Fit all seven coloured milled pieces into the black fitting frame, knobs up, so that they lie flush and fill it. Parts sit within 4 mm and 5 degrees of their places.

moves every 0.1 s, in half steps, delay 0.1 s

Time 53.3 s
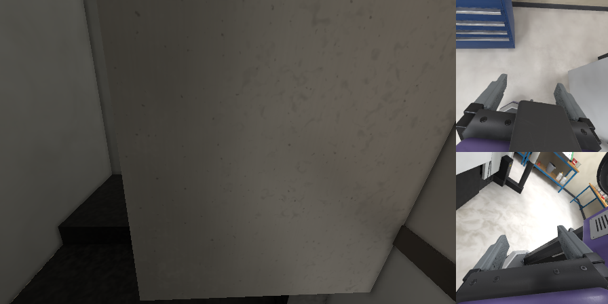C521 R844664379501545589571437531094e851563364 L892592281492582443401500514094e973553346

B576500494
B577499493
B577499492
B578499493
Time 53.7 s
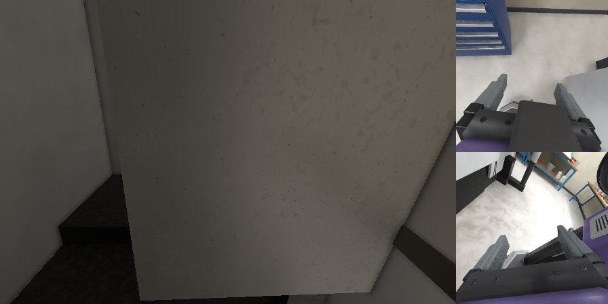C521 R835664350503545589572437529094e841563335 L880592251491582443401500516094e962553315

B579499494
B580499493
B580500494
B580500494
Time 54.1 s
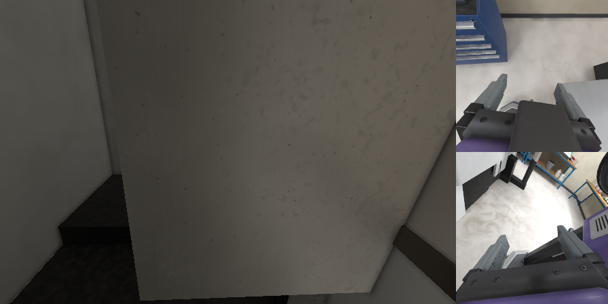C521 R824664320505545589573437528094e830563304 L868592220490582444402500518094e951553282

B580499493
B580499491
B580499493
B579500494
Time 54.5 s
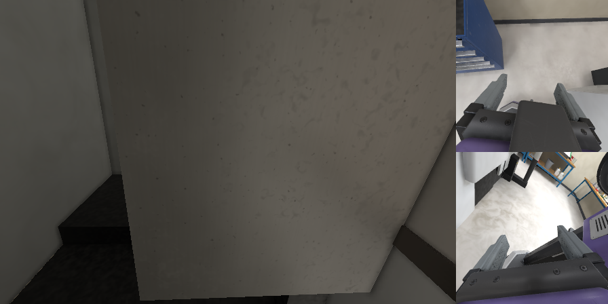C521 R813664290507545589573437526094e819563274 L854592190489582444402500520094e939553249

B578500494
B578500493
B577499492
B576499492
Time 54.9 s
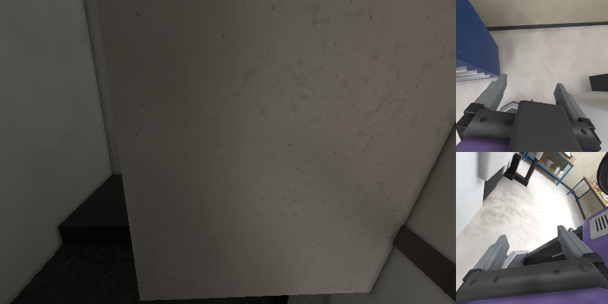C521 R802664261509545589574437525094e807563245 L841592160487582444402500522094e927553218

B574499494
B573500495
B572500494
B570499493
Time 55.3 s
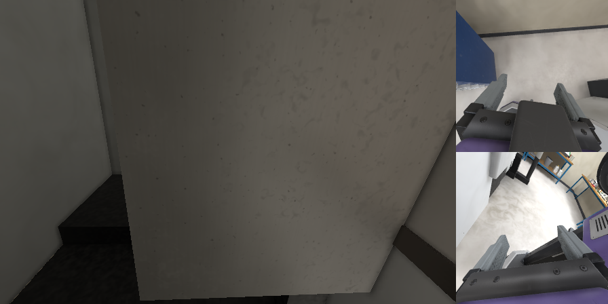C521 R790664234510545589574437523094e795563218 L827592132487582444403500523094e914553189

B568499493
B566500495
B565500496
B562500494
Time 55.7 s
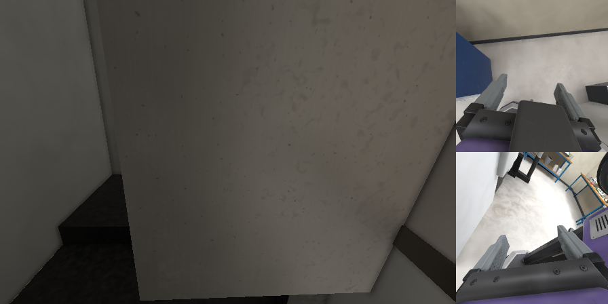C521 R779664209512545589574437522094e784563194 L815592107486582444403500525094e903553162

B560499493
B557499494
B555500496
B552500498
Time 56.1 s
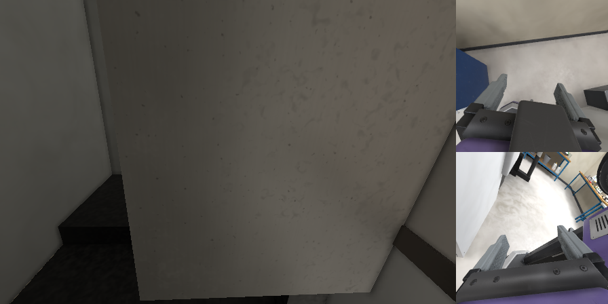C521 R769664189513545588575437521094e774563173 L803592085485582445404500527094e892553139

B550500496
B547500495
B544500495
B541500495
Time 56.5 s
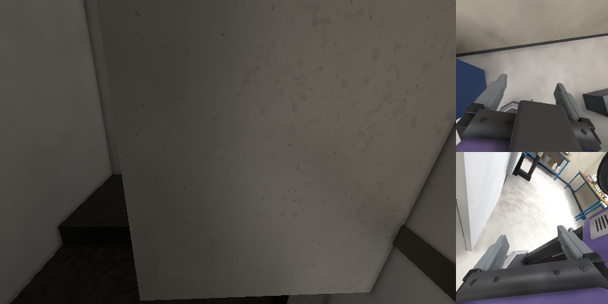C521 R761664171514545588575437520094e765563155 L794592068484582445404500528094e883553120

B538500496
B534500497
B531500497
B528500497
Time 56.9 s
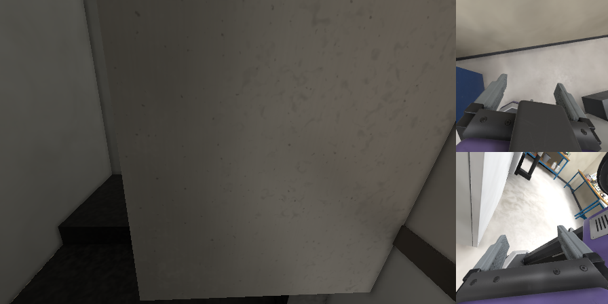C521 R755664159515545588575437519094e759563143 L786592055484582445404500529094e876553107

B525500497
B522500498
B518500498
B514500498
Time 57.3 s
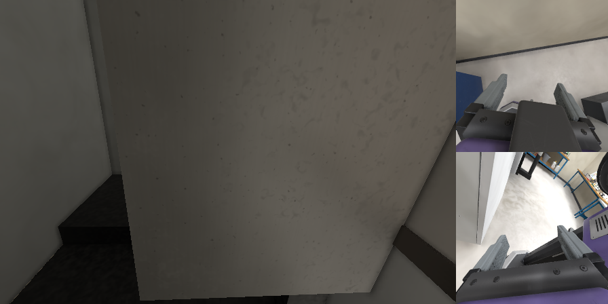C521 R751664151516545588575437519094e755563135 L781592046483582445404500529094e872553098

B511500499
B508500499
hold
hold
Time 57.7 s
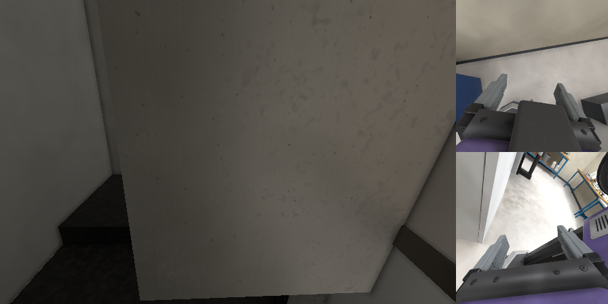C521 R749664148516545588575437519094e753563132 L780592044483582445404500530094e870553095

hold
hold
B504500497
B510500492
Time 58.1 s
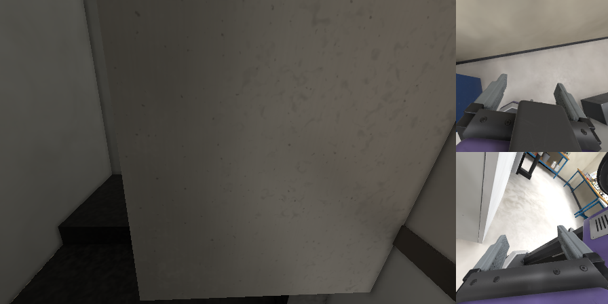C521 R749664148516545588576437518094e753563132 L780592044483582445405500530094e870553094

B517500486
B523500479
B531499473
B537499467
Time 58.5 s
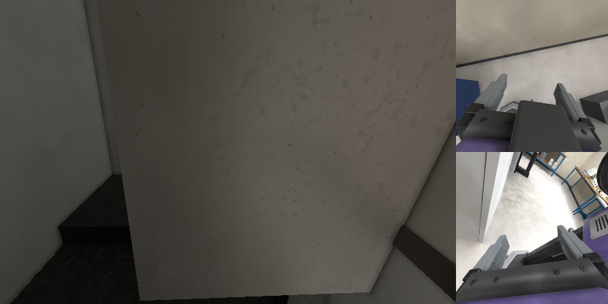C521 R744664144522545586577437513094e747563128 L767592038479582446407500537094e862553084

L496502499 B543499463
B549498459
B555498453
R497500500 B559497449
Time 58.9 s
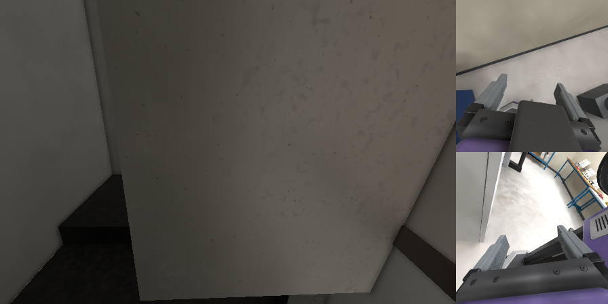C521 R734664138531545584578437505094e734563121 L745592030473582449411500546094e843553064

B563497445
L496500501 B567496442
B570496440
B573496438
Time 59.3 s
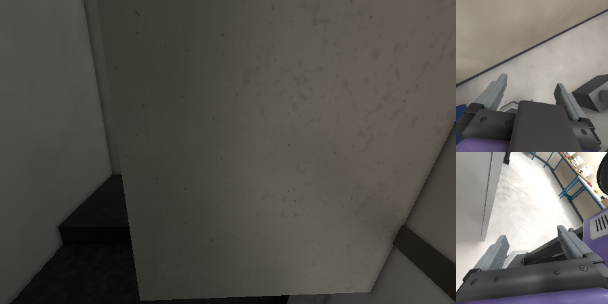C521 R715664131547545576577437490094e716563115 L706592023464582455422500562094e813553040

R499502501 B575496437
B575495435
B575495434
B575495436
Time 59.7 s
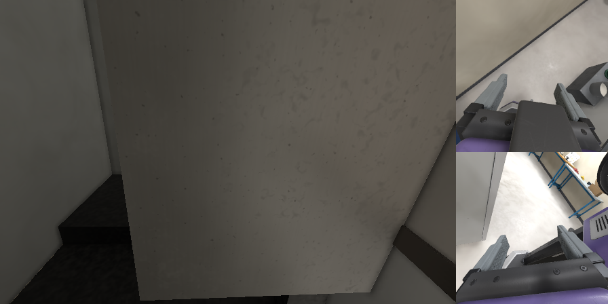C521 R698664127559545567574437477094e693563112 L670592022457582462433500575094e774553020

B575495437
B573495438
B570496440
B567496443
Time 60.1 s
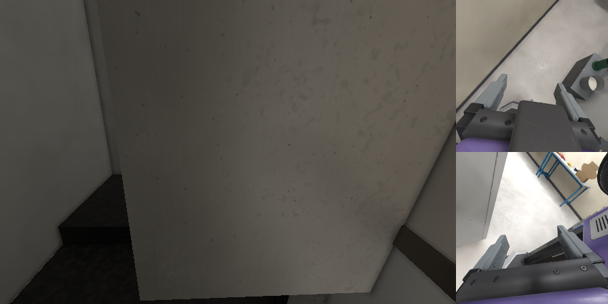C521 R676664127571545554568437462094e671563112 L627592029451582471450500586094e734553007

B564496446
B560497449
B555497454
B549497458
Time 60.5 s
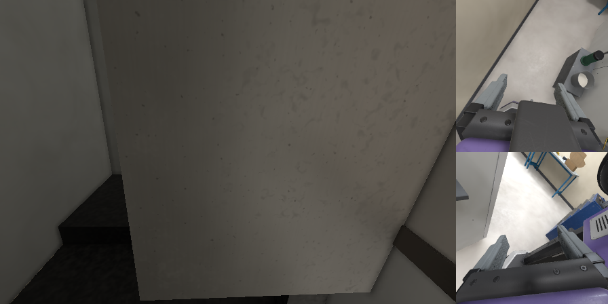C521 R662664129578545544562437454094e652563116 L601592039447582478462500592094e699553002

B543498463
L506498500 B537498470
R503498500 B531499475
B525499481
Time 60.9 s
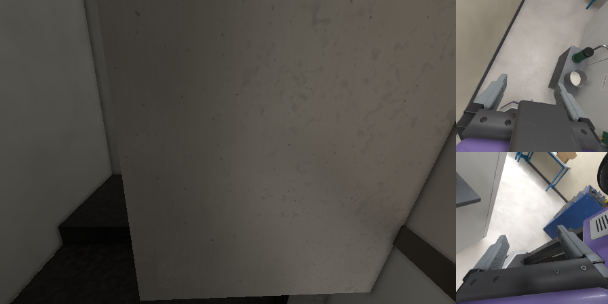C521 R653664132582545536557437448094e641563120 L583592049445582483471500596094e676553002

B518499487
B511499492
hold
R504500499
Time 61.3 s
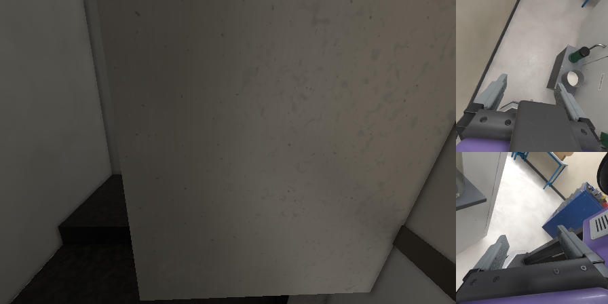C521 R648664133583545534556437446094e637563121 L577592051445582485473500596094e669553002

hold
L501498499
R497500500
hold
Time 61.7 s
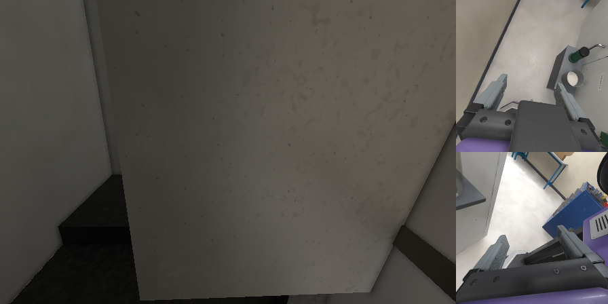C521 R649664133583545534556437446094e637563121 L578592051445582485474500596094e669553002

hold
hold
R499500499501500501500 B500500500
R487508493505504511500
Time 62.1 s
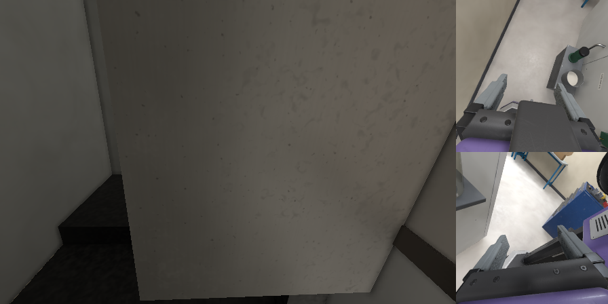C521 R649664133583545534556437446094e638563121 L578592051445582485474500596094e669553002

R462522481512514533500e510492504
R423540460522528563500e518486510
R378550437530546591500e528480517
R332546415529566614500e536476518
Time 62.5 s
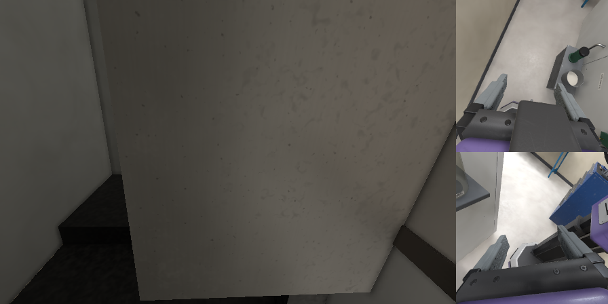C521 R640669128573562530563458435094e640561121 L578592051445582485474500596094e669553002

R294528396522584626500e544472519
R276500386509594627500e546470522
R280470384494594617500e545474521
R311450396484582599500e541478519
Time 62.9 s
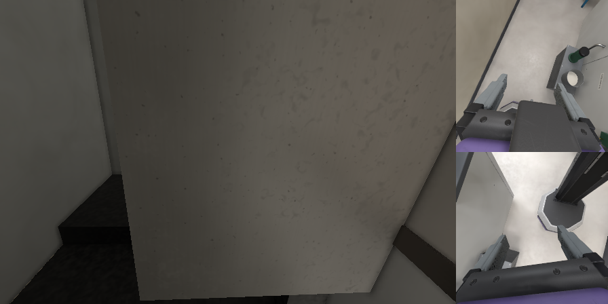C521 R605670109524596511534502406094e645557124 L578592051445582485474500596094e669553002

R360448421480562572500e532484516
R413462450485538545500e520490512
hold
hold
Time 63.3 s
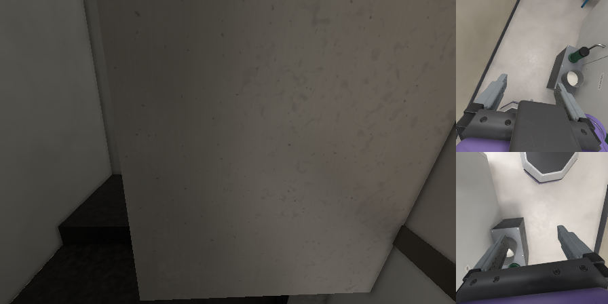C521 R591665102501600501513501401094e649555126 L578592051445582485474500596094e669553002

hold
hold
hold
hold
B502500500
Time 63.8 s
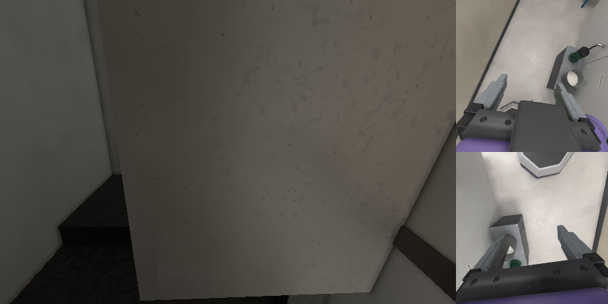C521 R591664101500600500512500401094e650555126 L578592051445582485474500596094e669553002

B505500500
B509500501
B513500501
B517500502
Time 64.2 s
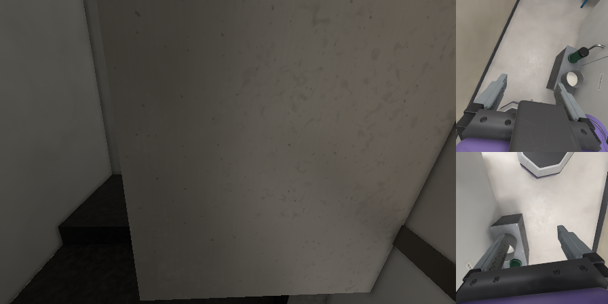C521 R588664101500600500512500401094e646555126 L574592051444582485474500597094e666553002

B520500503
B523500503
B527500503
B530500503
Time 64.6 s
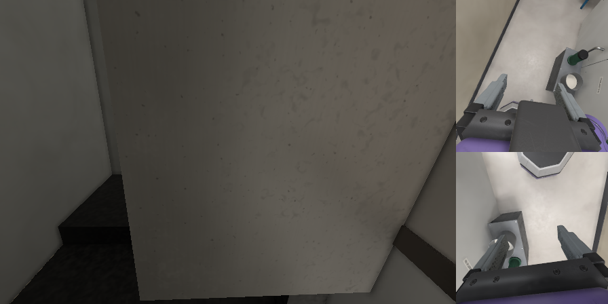C521 R578664100500600500512500401094e637555125 L565592050444582485474500597094e656553001

B533500503
B536500503
B540501503
B543501503
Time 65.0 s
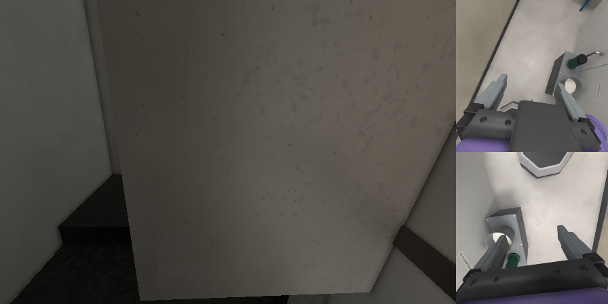C521 R563664098500600500512500401094e622555123 L550592048444582485474500597094e642553000

R499500499 B546501501
B549501500
B552501500
B554501500
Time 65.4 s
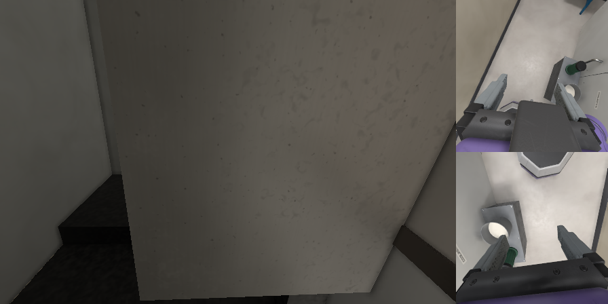C521 R540664095500600500513500401094e602555120 L527592045445582485474500596094e622553000

B557500499
B559500498
B562500499
B564500500
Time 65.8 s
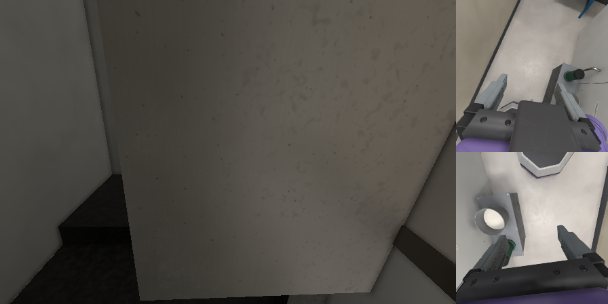C521 R519664092500600500512500401094e578555117 L506592042445582485474500596094e597553000

B566500500
B568500500
B570500500
B572500500
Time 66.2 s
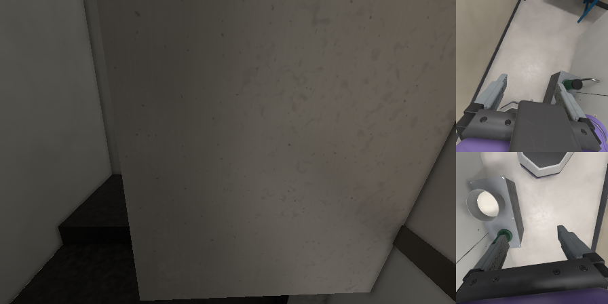C521 R491664089500600500512500401094e550555114 L478592039445582485474500596094e569553000

B573500500
B574500500
B575500499
B577500500
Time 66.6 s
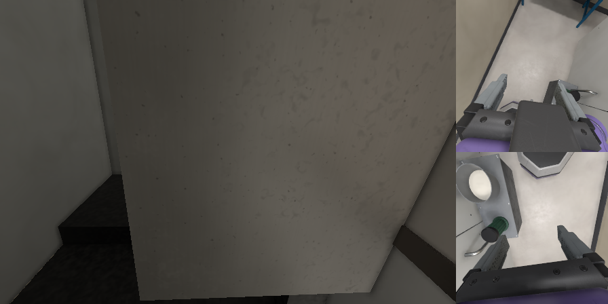C521 R460664085500600500512500401094e519555110 L447592035445582485474500596094e539553000

B578500500
B579500500
B579500500
B579500500
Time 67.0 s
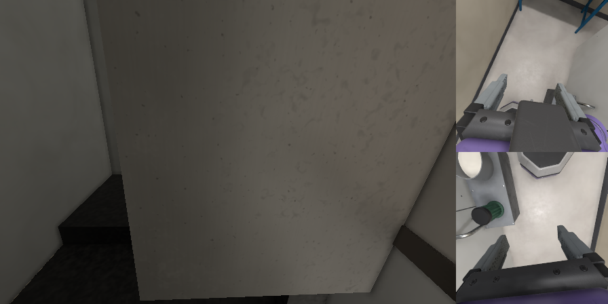C521 R427664081500600500512500401094e486555106 L414592031445582485474500597094e506553000

B580500500
B580500499
B580500500
B580500500
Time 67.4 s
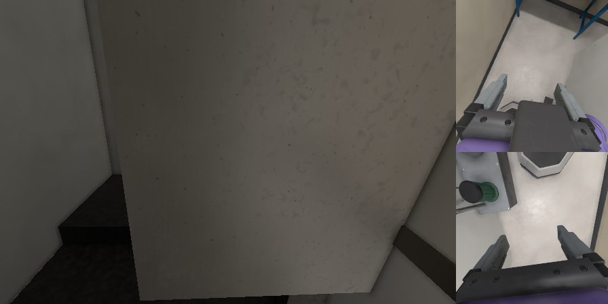C521 R394664077500600500512500401094e453555102 L381592027445582485474500597094e473553000

B580500500
B579500500
B578500500
B577500500
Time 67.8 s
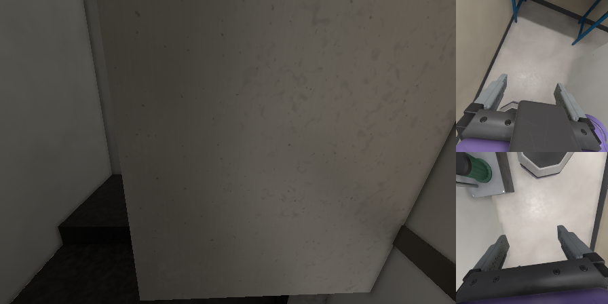C521 R361664073500600500512500401094e420555098 L348592023445582485474500597094e440553000

B576500500
B575500500
B574500500
B573500500
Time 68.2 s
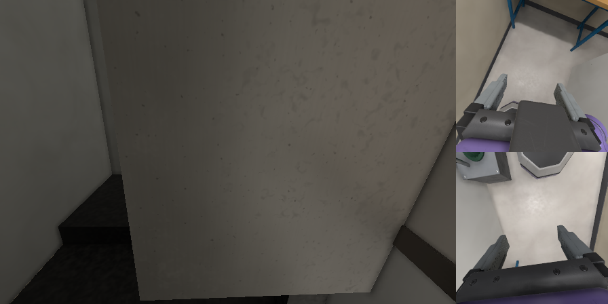C521 R330664069500600500512500401094e389555094 L317592019445582485474500597094e409553000

B571500500
B569500499
B568500499
B566500500
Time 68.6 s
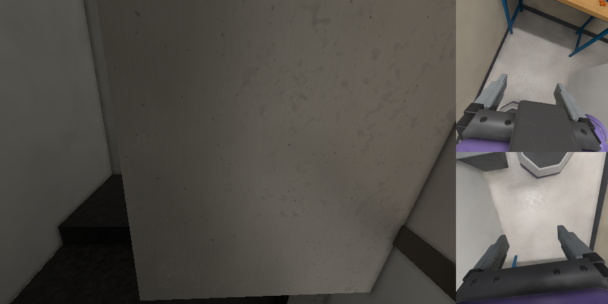C521 R301664065500600500512500401094e360555090 L288592015445582485474500597094e380553000

B563500500
B561500500
B559500500
B556500500
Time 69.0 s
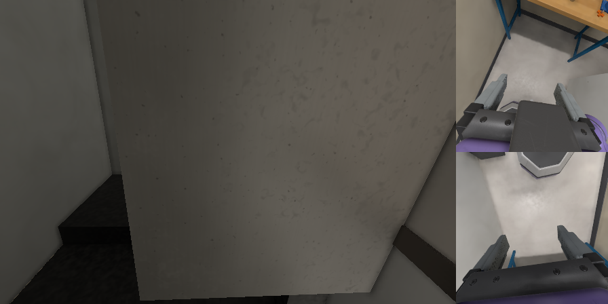C521 R275664062500600500512500401094e335555087 L262592012445582485474500597094e354553000

B553500500
B551500500
B548500500
B545500500
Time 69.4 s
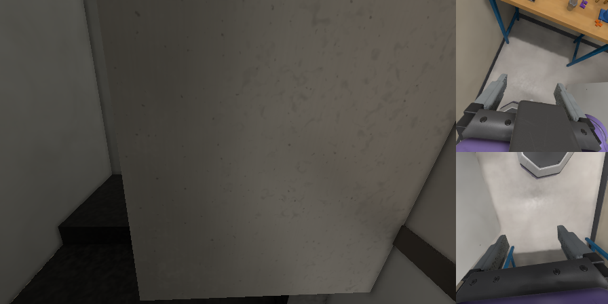C521 R254664060500600500512500401094e313555084 L241592010445582485474500597094e333553000

B542500500
B539500500
B535500500
B532500500
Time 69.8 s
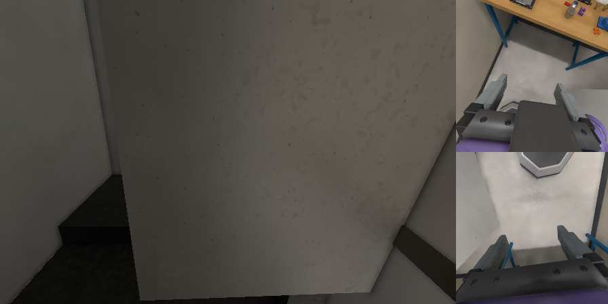C521 R238664058500600500512500401094e297555082 L224592008445582485474500597094e316553000

B529500500
B526500500
B522500500
B519500500
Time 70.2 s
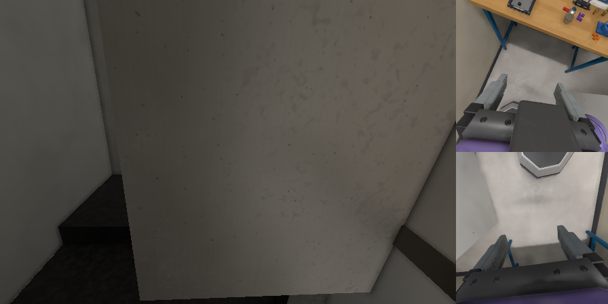C521 R227664056500600500512500401094e286555081 L213592006445582485474500597094e305553000

B515500500
B512500500
B508500500
B504500499
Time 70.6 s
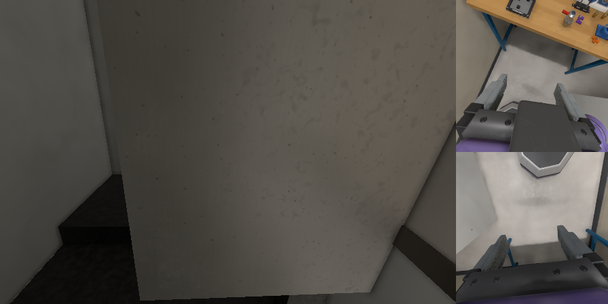C521 R221664056500600500512500401094e281555080 L208592005445582485474500597094e300553000

hold
hold
hold
hold
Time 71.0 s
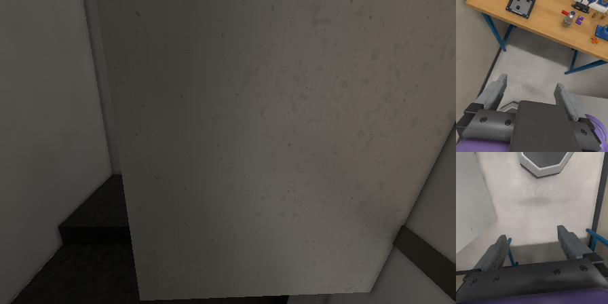C521 R222664056500600500512500401094e280555080 L208592006445582485474500597094e300553000

hold
R500498500 L500498500
R500488500e500488500 L500486500e500488500
R500472500e500472500 L501472501e500472500
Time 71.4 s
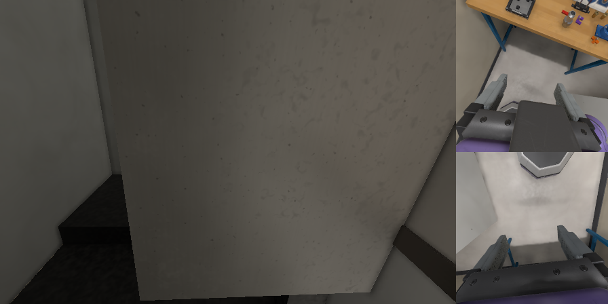C521 R221664056500600500512500401094e281555081 L208591006445582485474500597094e300553000

R500452500e501454501 L500452500e500456500
R500436500e504444501 L500438500e501446501
R500432500e506440503 L501434499e501442501
R501432499e504440501 L501432499e501442501
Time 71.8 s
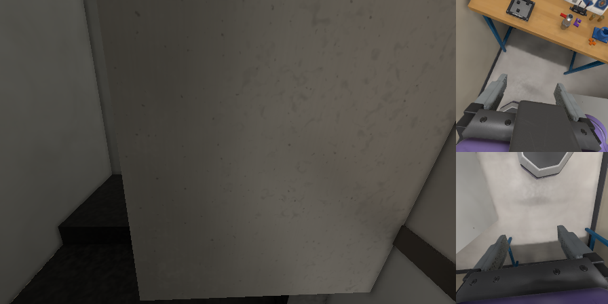C521 R221656056500600500512500401094e281547081 L208583006445582485474500597094e300546000

R501438499e503440500 L501438499e500442500
R500440500e500442500 L500440500e500442500
R500444500e499442499 L500444500e500442500
R500444500e499442499 L500444500e500442500
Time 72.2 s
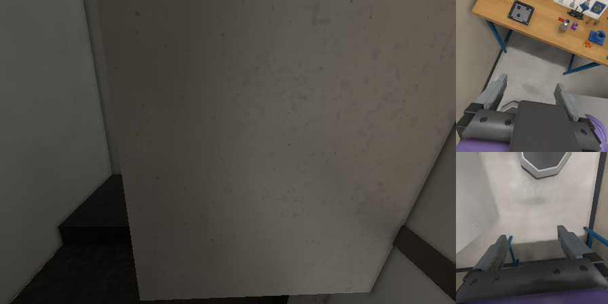C521 R221646056500600500512500401094e282538081 L208574006445582485474500597094e300537000

R500444500e500442500 L500444500e500442500
R500444500e500442500 L500442500e500442500
R500446500e497444500 L500446500e500442500
R500458500e493448498 L500458500e499444499
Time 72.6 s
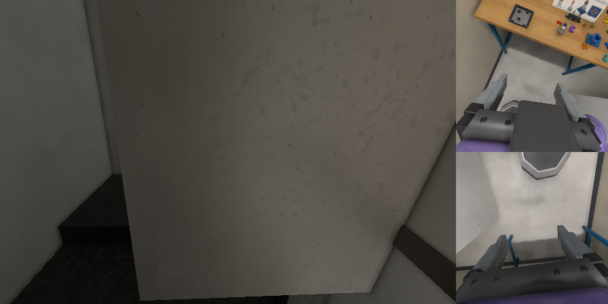C521 R221637056500600500512500401094e281530081 L208564006445582485474500597094e300528000

R500474500 L500474500
hold
hold
hold
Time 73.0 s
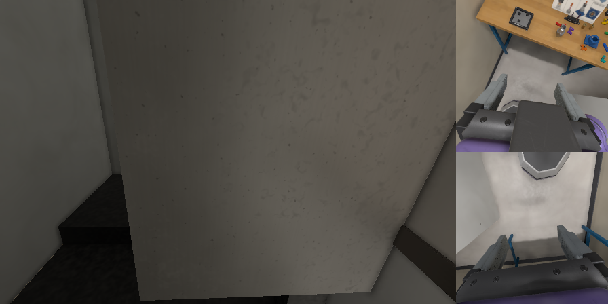C521 R221635056500600500512500401094e280525080 L208562006445582485474500597094e300523000

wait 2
B502500500
B507500501
B515500501
B523500502
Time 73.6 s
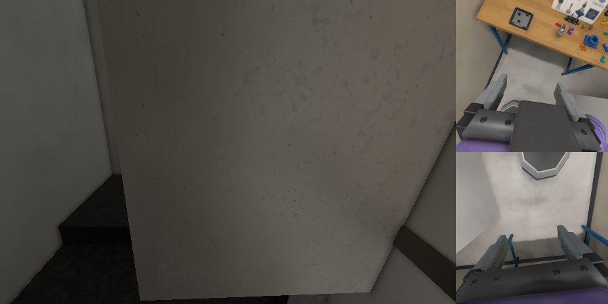C521 R219634055499600500512500401094e278525080 L207561005444582485474500597094e297523000

B531500502
B538500503
B545500504
B552500504
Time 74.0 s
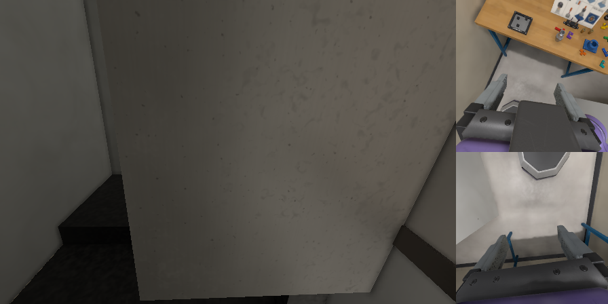C521 R206634053500600500513500401094e262525078 L193562003445582485473500596094e282523000

B558500504
B562500505
B566501506
B570501506
